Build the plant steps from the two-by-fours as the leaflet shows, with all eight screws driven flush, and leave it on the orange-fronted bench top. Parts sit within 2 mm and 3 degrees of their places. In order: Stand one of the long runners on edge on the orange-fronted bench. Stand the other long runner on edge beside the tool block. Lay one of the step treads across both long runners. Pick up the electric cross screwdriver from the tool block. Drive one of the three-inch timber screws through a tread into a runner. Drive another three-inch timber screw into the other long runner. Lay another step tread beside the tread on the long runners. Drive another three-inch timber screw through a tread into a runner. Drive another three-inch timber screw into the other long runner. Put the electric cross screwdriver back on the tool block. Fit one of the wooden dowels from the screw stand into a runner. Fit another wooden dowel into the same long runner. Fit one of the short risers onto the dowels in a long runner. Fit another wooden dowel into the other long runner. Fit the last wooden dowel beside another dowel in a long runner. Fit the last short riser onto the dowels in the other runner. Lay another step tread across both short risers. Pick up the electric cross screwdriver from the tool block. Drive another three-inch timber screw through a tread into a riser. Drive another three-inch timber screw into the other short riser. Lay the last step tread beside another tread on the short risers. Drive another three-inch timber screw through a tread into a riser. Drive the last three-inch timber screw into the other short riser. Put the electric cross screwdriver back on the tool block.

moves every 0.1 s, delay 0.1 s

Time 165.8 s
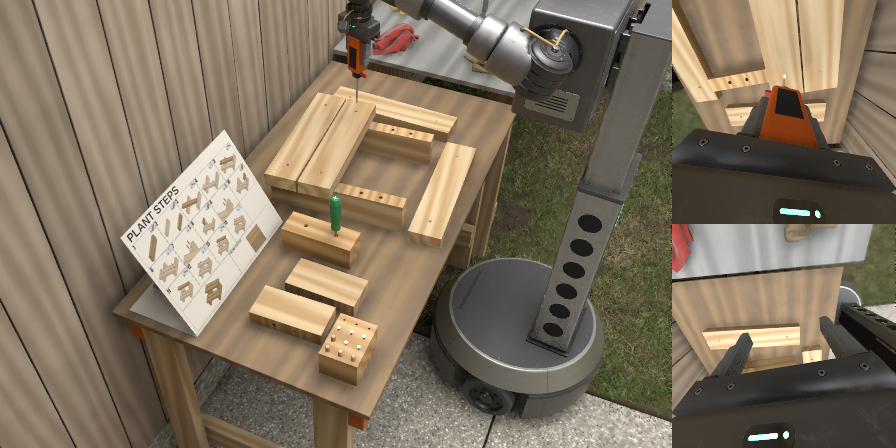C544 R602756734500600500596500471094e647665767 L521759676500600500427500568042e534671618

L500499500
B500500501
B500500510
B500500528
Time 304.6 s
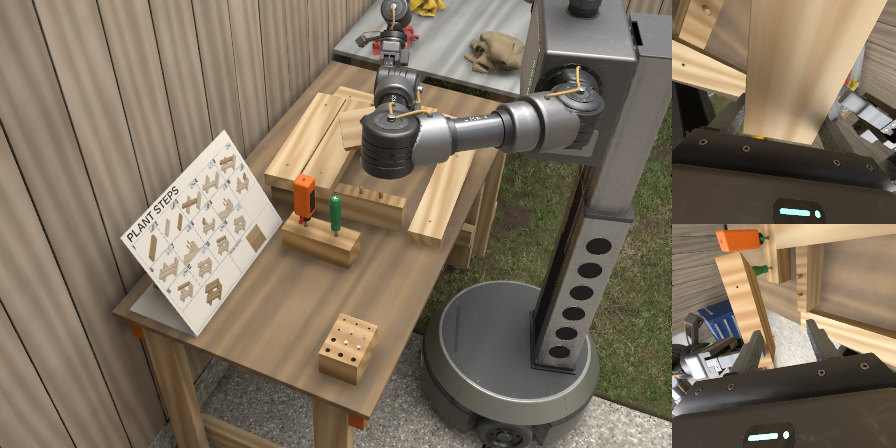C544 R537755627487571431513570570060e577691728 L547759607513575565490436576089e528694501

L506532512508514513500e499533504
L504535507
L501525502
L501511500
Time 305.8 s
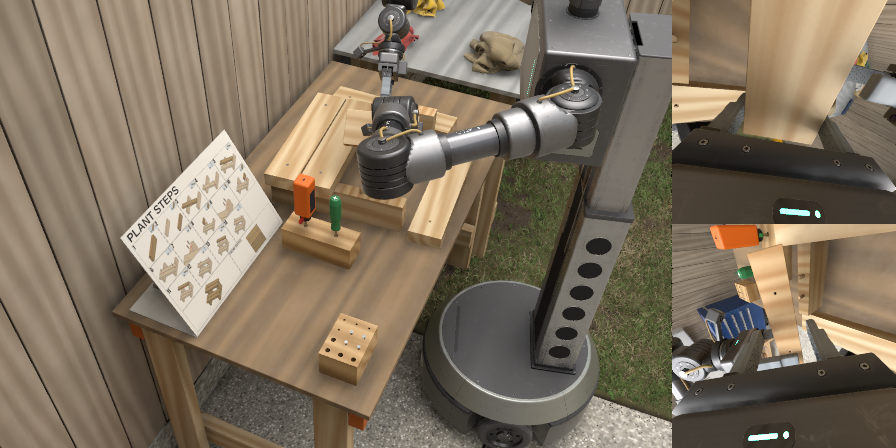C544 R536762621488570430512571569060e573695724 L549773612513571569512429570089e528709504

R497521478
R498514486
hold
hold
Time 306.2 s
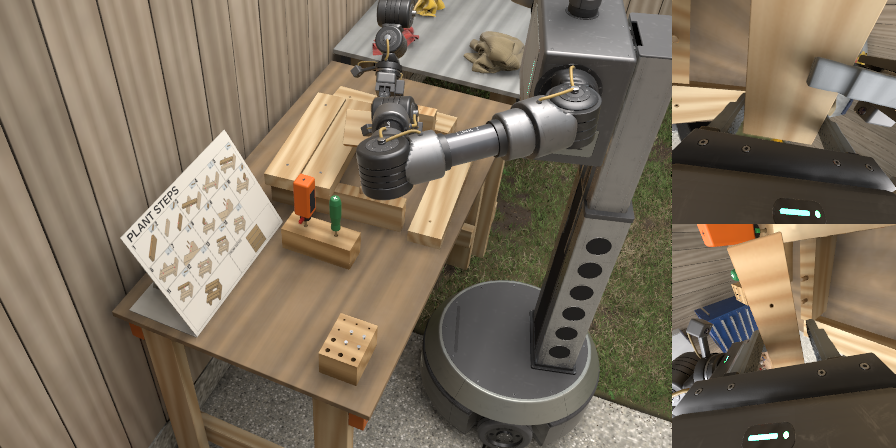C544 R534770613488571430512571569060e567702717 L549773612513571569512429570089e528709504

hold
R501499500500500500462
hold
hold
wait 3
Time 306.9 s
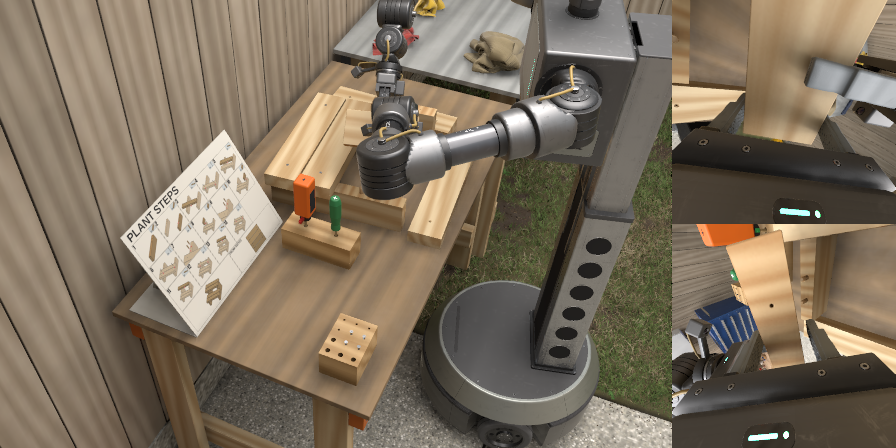C544 R535770613488570430512571569060e567702717 L549773612513571569512429570089e528709504

hold
hold
hold
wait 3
L501500500500500501518
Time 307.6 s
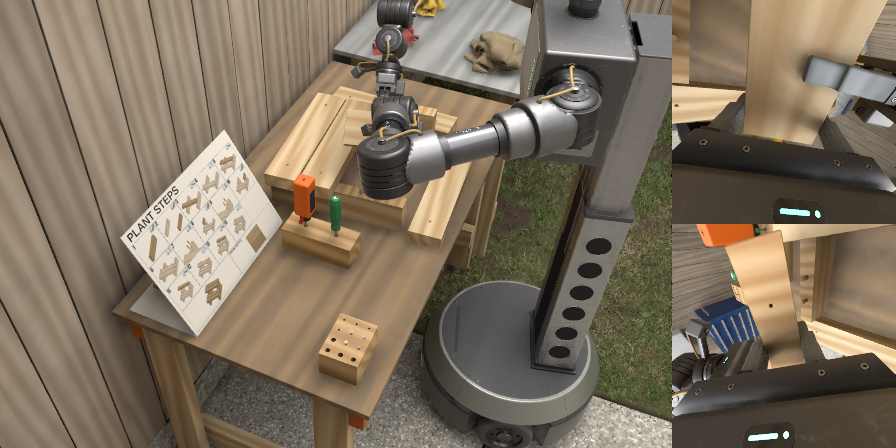C544 R535770613488571430512571569038e567702717 L549773612513571569512429570089e528709504

hold
hold
R500499500
L498491491
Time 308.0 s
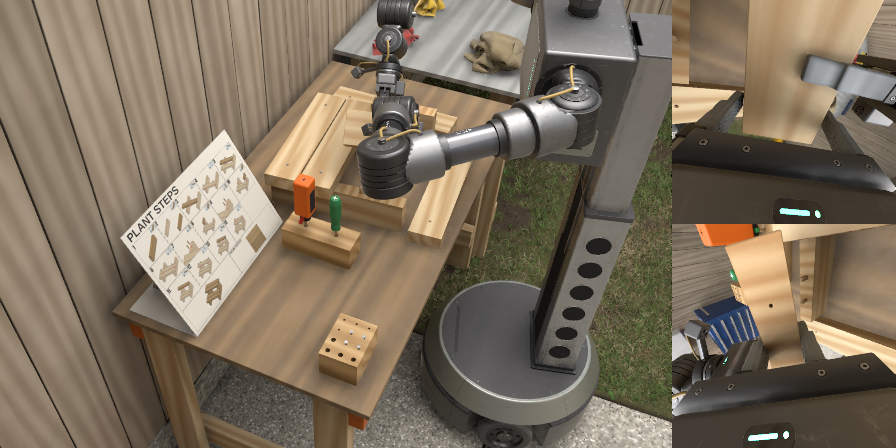C544 R535770613488571430513571570037e567702717 L549772612513571569513430570107e528709504

L496475475
R499503495504501499500 L492467460497496497500
R497509486510502497500 L489473450491490492500
R494516477519503495500e467476446 L487484448485484488500e514462472
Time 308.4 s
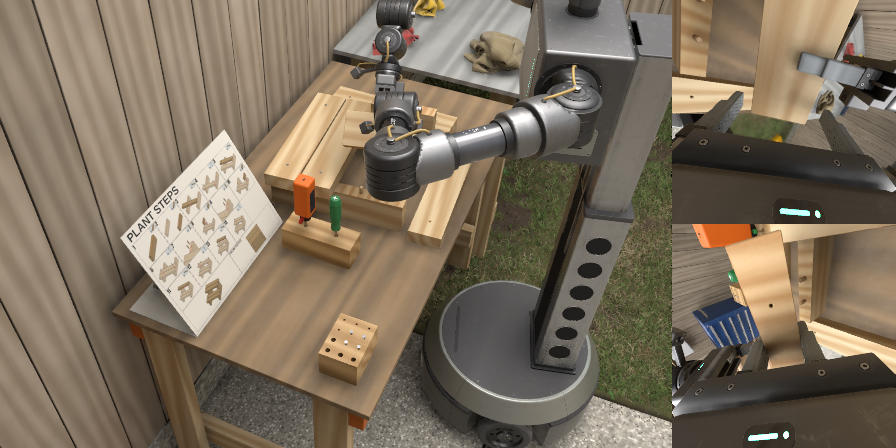C544 R534771613489573432514568572037e566702716 L547764602512572568509431572107e530703496

R492520474527505492500 L486492450482480486500e512464481
R491522475532506491500 L486496453480476486500e509467489
R492521477534507492500 L487497455479474487500e507469494
R493519479531506494500 L488497456479473488500
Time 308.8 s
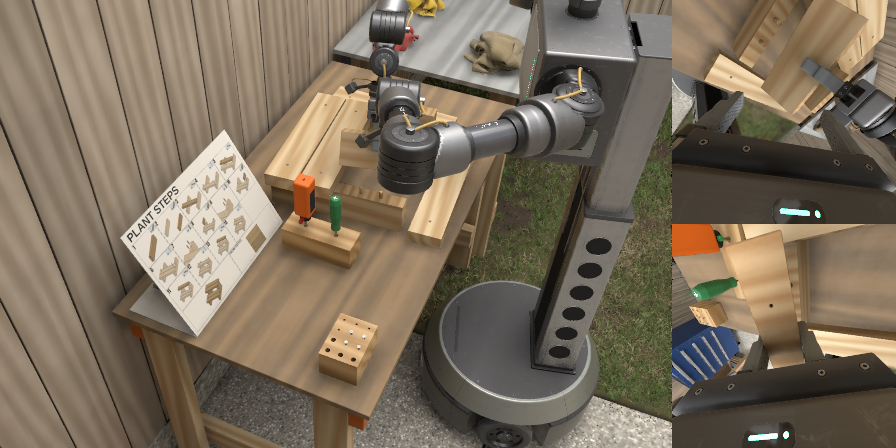C544 R531779603495593463525537589037e552692689 L542760583509585553476451584107e535690486

R495519481528506495500 L488498457479472490500
R496520486521505496500 L488498457479471491500
R498521491513503498500 L487497457480470493500
R499518497507502499500 L487496457480470495500
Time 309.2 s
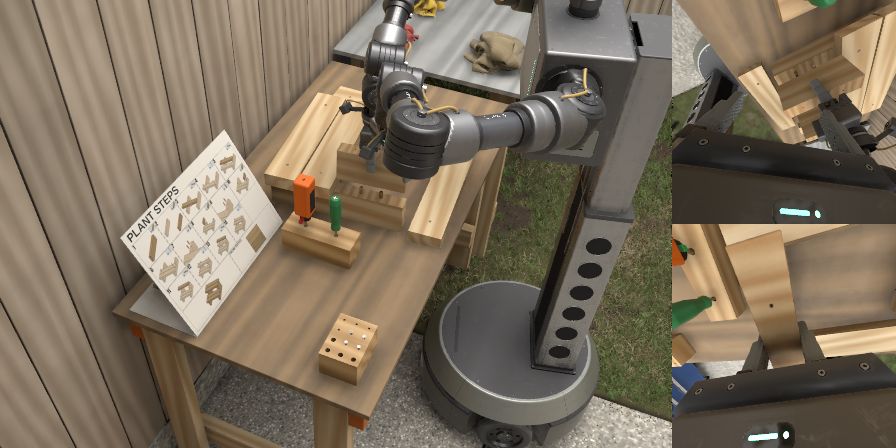C544 R529787596500600496533504594037e548689653 L537759566505595531441478578107e538680485

L487496458481471497500e504480503
R500502500 L488496460483474499500e505480501
L489496461486478500500e507479500
L491496465489483500500e508481498
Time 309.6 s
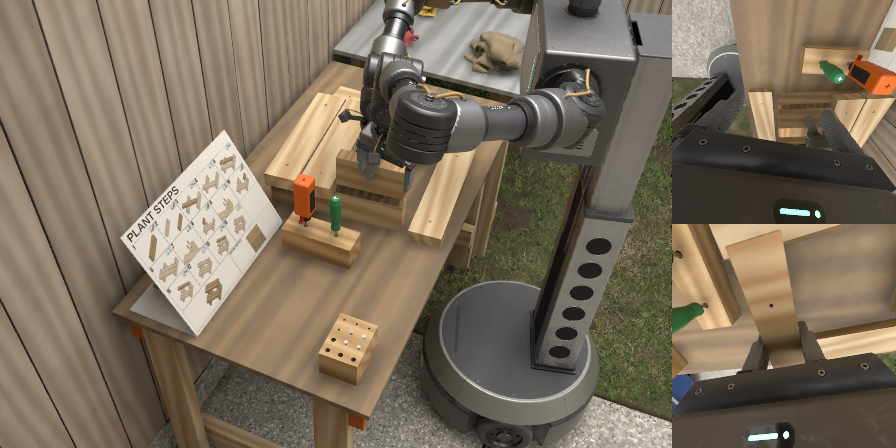C544 R529791596501600500534500594037e548692646 L532758550501599510416496554107e540673485

L491497471492488500500e507487496
L494498480495492501500
L497499490
hold
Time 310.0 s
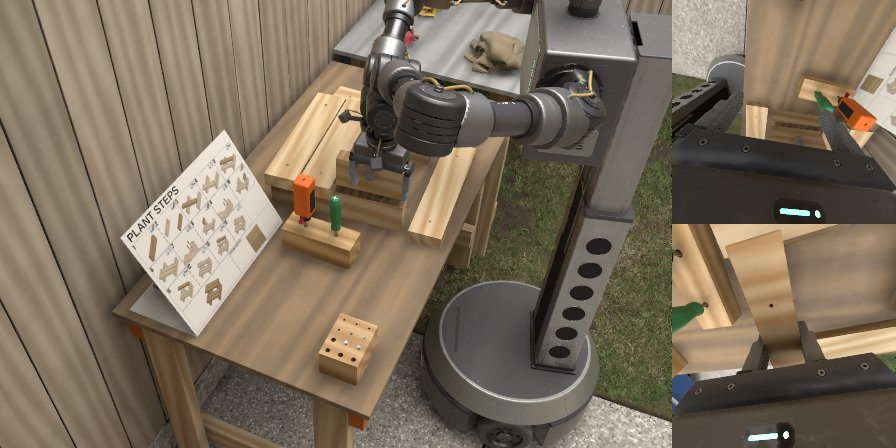C544 R529791595501600500534500594037e548692646 L529757540500600501409499540107e543668484

hold
hold
hold
R500503500
R500507500
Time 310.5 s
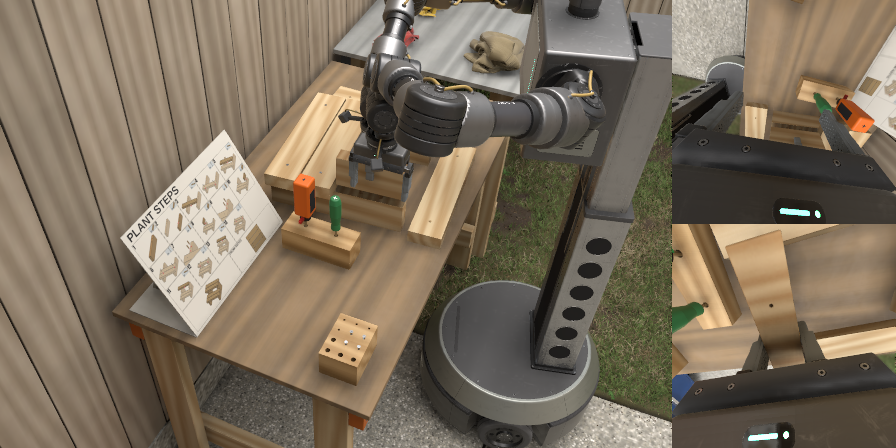C544 R529791595501600500534500594037e548692646 L528757540499600501408499540107e543668484

R500510500
R500510501
R500507500
R500507500
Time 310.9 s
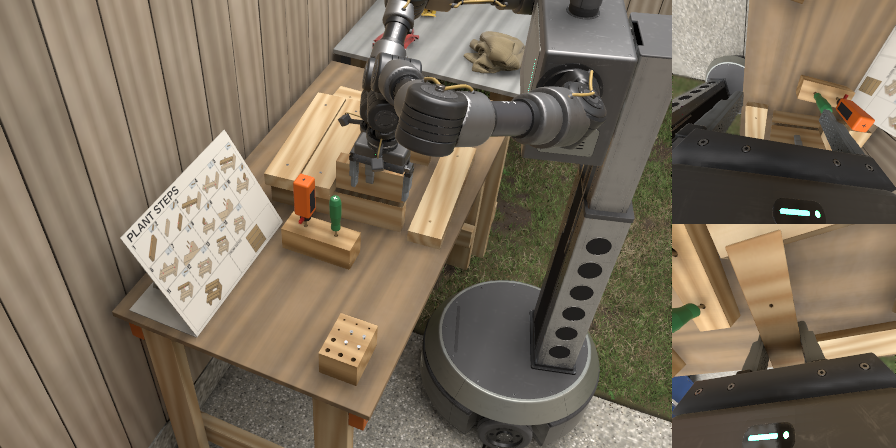C544 R529793595500600500534500594037e548694645 L529757540499600501409499540107e543668484

R500506500500500500500
hold
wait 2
R499500500
hold
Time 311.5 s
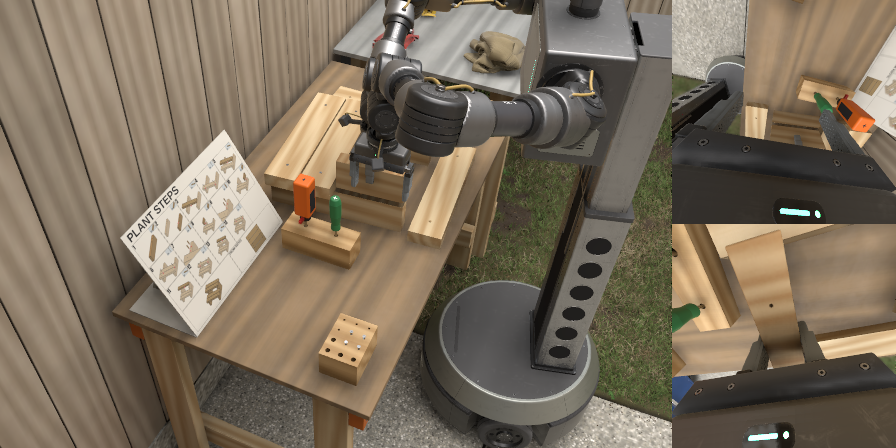C544 R529793595500600500534500594037e548694646 L529757540499600501409499540107e543668484

hold
hold
R500500500
hold
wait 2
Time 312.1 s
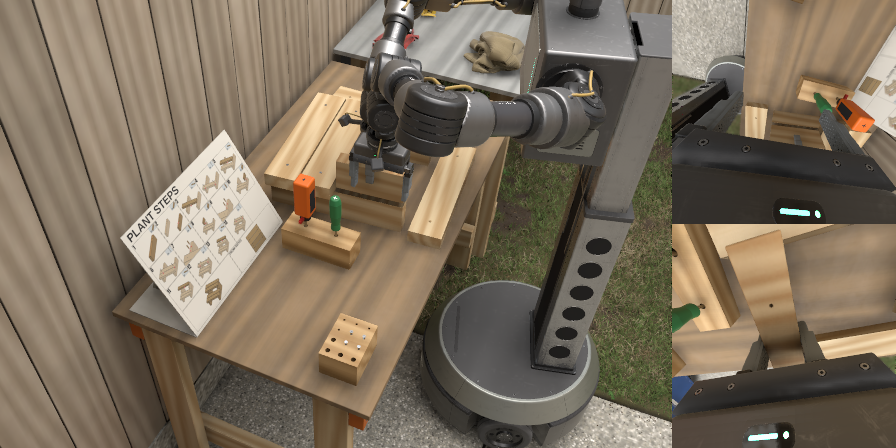C544 R529793595501600500534500594037e548694646 L529757540499600501408499540107e543668484

R500500500500500500515 L503502507500509500460
R500497500 L505505514500519500460
R500485500 L506507520500530500460
R498472502 L506508522500537501460
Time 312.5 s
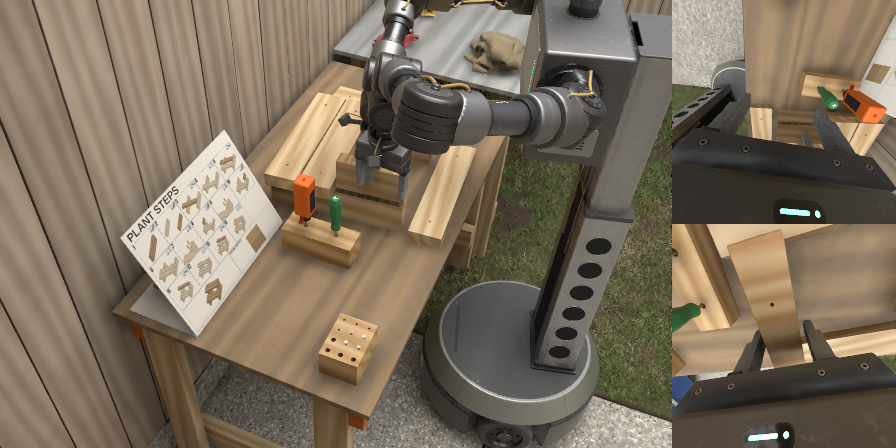C544 R529793595501600500534500594052e548694646 L530758543500600501416499554081e541668486

R491464504498500499500 L507508522501541501460e490501519
R482466507497500498460 L507507520501542502460
R472479510495500496460 L506507518501543502460
R467494511494500495460 L505507518500544502469
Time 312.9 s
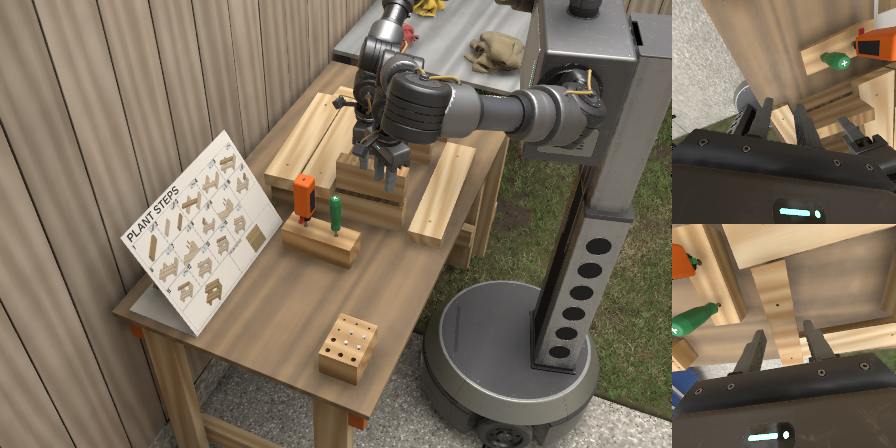C544 R524780597502600497534502594052e549686649 L532761551498600502456498590024e537669493

R469504511495500496460 L504507517500543501500
R475505509496500497467 L504506517500543502500e493500517
R486503505 L505506516500543502500
L507505516500543502500
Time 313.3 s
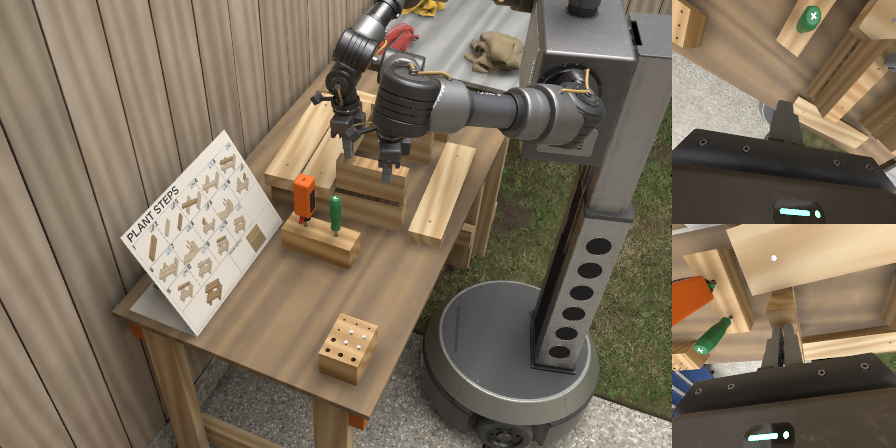C544 R513781601508599491534506594000e548688650 L534764557498600503513498599000e534670499

R500500500 L506505516500544502500
L505505515500544503500
L504506515500543503500e495503514
L504506515499543503500e495501516
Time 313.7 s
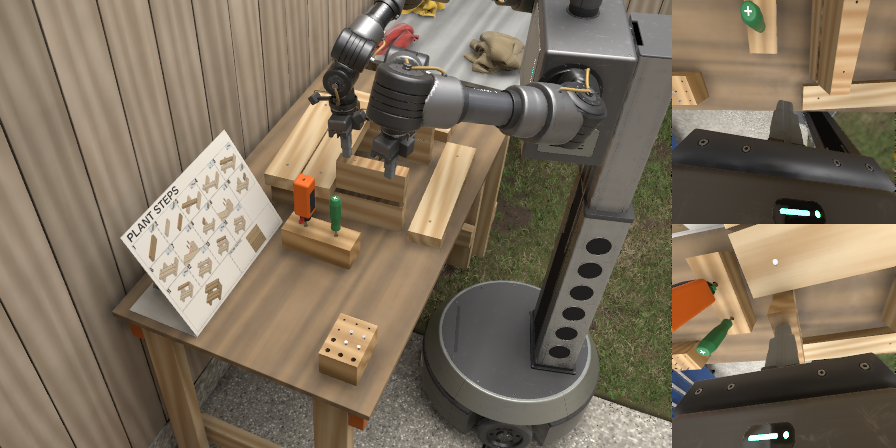C544 R513781601508599490534506594000e548689650 L536766563496600504566499575000e532671505

L505506515499543503500e495501517
L505505515499544503500e495503515
L505505515499544503500e496503517
L505506516499544503500
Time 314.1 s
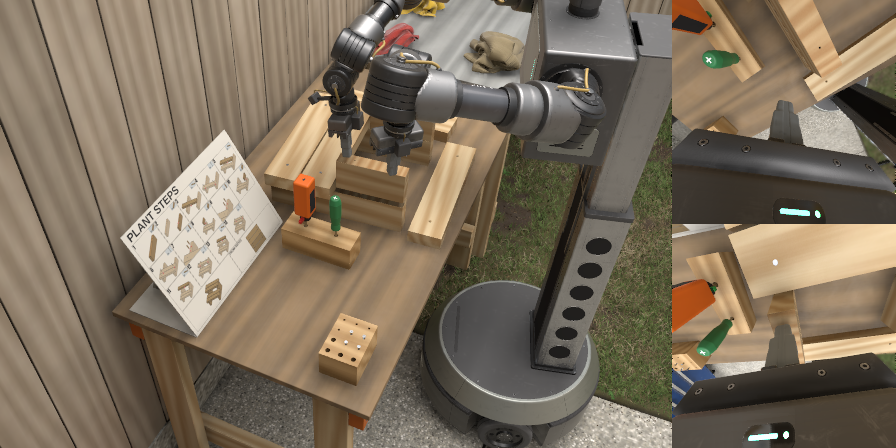C544 R513781601507599491534506594000e548689650 L538768569495600505596503527000e530672511

L505506516499543503500
L505506516499543503500
L505506516499543504500
L505506517499543504500e497503519
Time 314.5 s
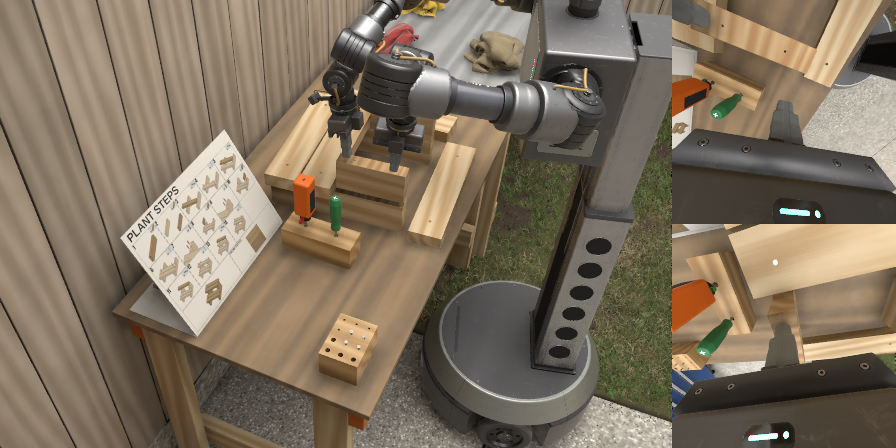C544 R512781601508599491534506594000e548689650 L540770575495600507595507470000e528674518

L506507518499543504500e497503521
L506508518498543504500e497504522
L506509518498542504500e497507522
L506509519498540504500e497507522
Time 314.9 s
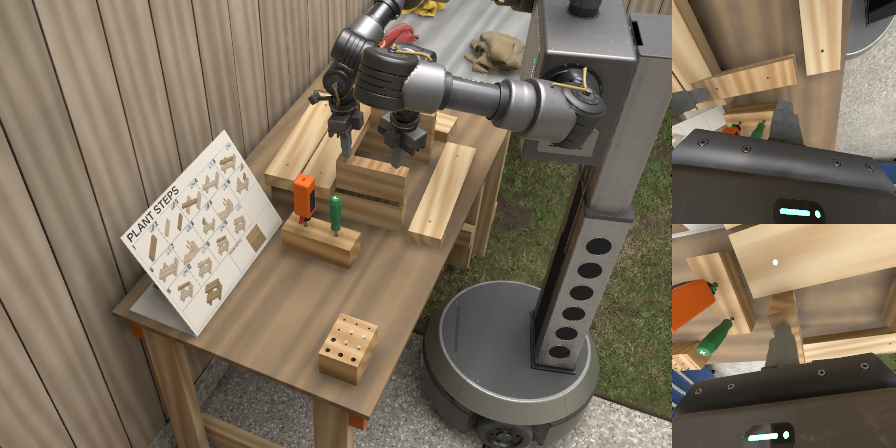C544 R513781601507599491534506594000e548689650 L542773582494599508563510423000e527675526

L505510518499535504500e498508521
L505511516499530503500
L504514511499522502500
L502516507499514502500
